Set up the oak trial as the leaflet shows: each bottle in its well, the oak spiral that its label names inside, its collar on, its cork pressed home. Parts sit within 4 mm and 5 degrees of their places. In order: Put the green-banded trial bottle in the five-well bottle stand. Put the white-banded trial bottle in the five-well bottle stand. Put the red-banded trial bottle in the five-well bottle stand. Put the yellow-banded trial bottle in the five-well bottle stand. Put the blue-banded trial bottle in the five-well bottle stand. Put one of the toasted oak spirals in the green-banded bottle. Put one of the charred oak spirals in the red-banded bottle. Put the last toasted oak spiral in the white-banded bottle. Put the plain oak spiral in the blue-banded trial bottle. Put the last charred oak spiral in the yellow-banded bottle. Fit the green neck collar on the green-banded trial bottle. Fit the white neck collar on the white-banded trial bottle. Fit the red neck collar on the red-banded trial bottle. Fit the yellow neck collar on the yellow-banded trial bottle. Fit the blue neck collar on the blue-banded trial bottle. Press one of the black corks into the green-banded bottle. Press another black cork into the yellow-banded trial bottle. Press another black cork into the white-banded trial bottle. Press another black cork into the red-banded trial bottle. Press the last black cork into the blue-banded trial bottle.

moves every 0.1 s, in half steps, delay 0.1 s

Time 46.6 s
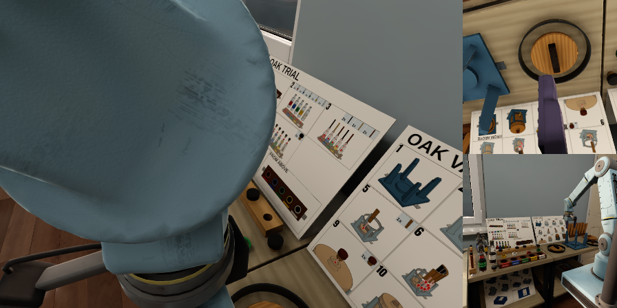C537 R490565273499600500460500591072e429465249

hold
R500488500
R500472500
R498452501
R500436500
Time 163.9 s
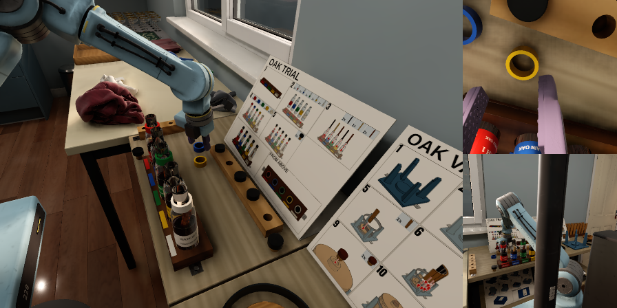C537 R482610395509599513582500443047e407519375

R497536500
hold
hold
hold
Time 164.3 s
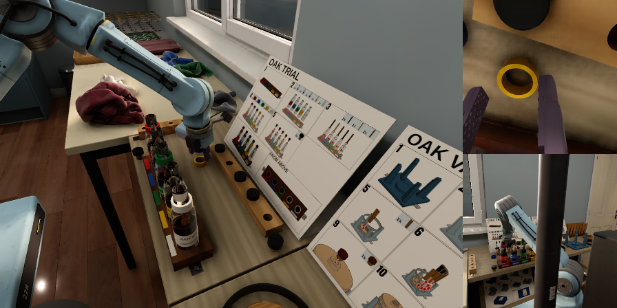C537 R482615395510599513582499443047e408521376

R497512500
R494524499
R497530500
R497528500500500500460
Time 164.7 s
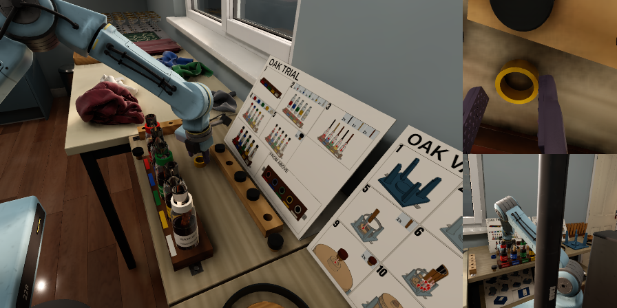C537 R481618395510599513582500443047e409522377

R498516501500500500460
R497506502500500500460
R498500501500500500463
R498500501
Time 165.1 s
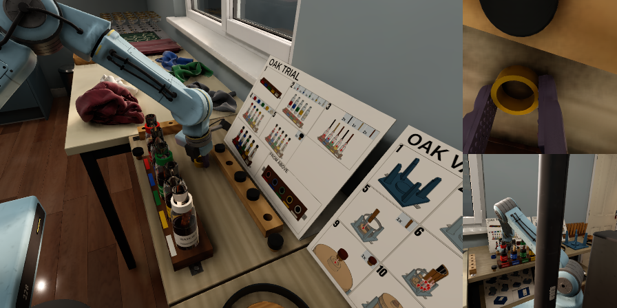C537 R481621395510599513582499443036e410523378

hold
hold
hold
hold
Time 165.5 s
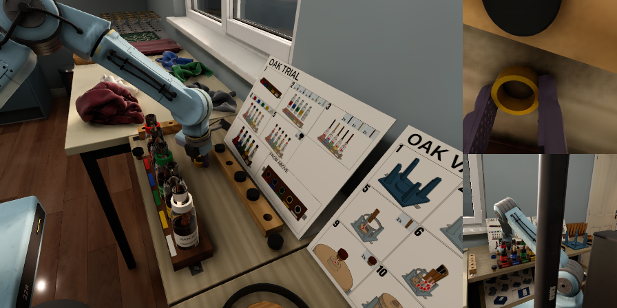C537 R481621395510599513582499443035e409523378

R500472500
R500442500
R500416500
R501402502
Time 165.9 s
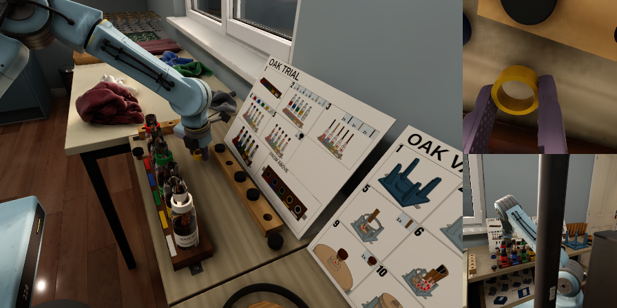C537 R481613395510599513582499443035e407520376

R500392500
R499394496
R499400481500504500500
R495406462500510500500
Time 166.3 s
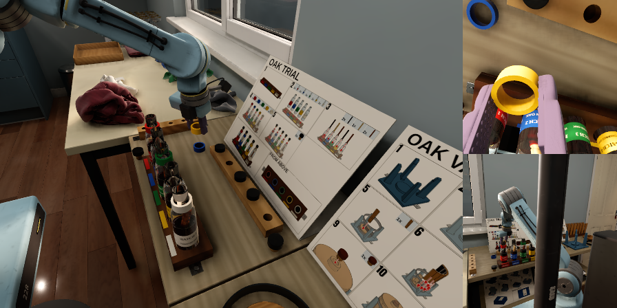C537 R481589395510599513582500443035e402512371

R491428435500518500500
R488452410500524500500
R486476400500528500500
R484490394498530501500
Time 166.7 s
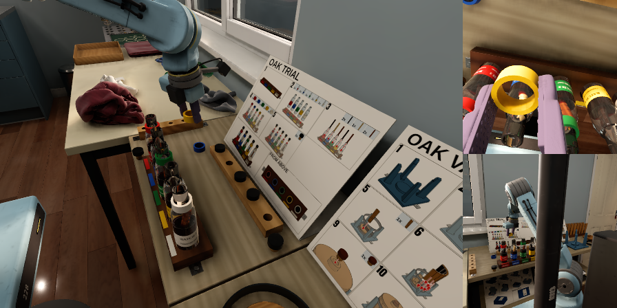C537 R479575379512599512573500431035e396502362

R483496392498530501500
R484496391500530500500
R484496394500528500500
R486498400498526501500
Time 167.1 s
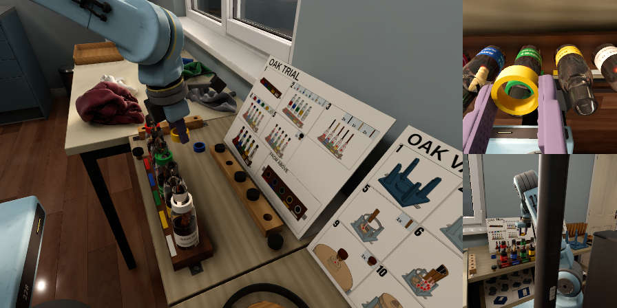C537 R475574355514599509555500417035e391496353

R489508422498522501500
R492518444500516500500
R496514473
hold
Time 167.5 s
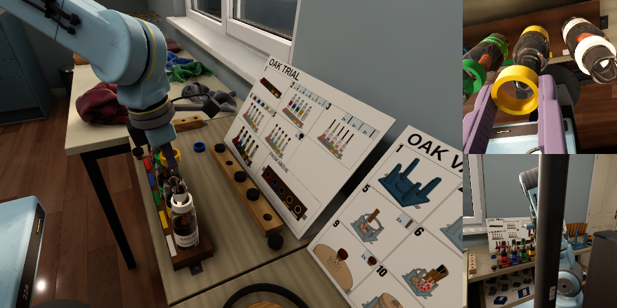C537 R473576340515599507543500410035e391493347

R500500500
hold
hold
R501504502498500501500
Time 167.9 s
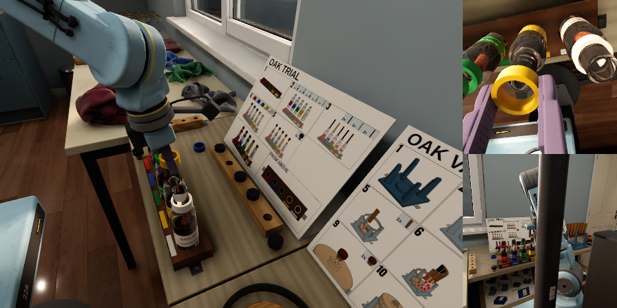C537 R472576340515599507543499410035e391493347

R503508500
R503510500498500501500
R500510500
R500512500
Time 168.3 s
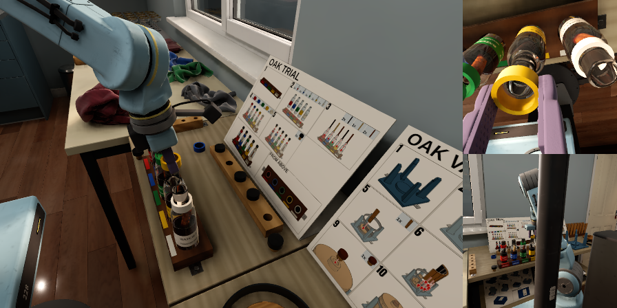C537 R473578340514599506543499410035e392494348

R500512500
R500510500
R500510500
R500512500
